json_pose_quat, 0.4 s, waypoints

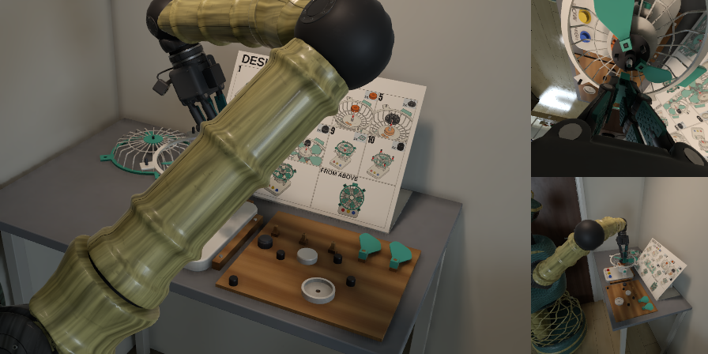R 632 -257 1018, -8 -44 -89, 98 -18 0, 13. Camera -397 -620 1543, 84 23 -49, 28 -96 4
{"arm": {"position": [0.632, -0.257, 1.018], "rotation": [0.146, 0.749, 0.622, -0.177], "gripper": 0.013}}

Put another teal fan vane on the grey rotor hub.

{"arm": {"position": [0.632, -0.258, 1.013], "rotation": [0.143, 0.750, 0.621, -0.175], "gripper": 0.000}}
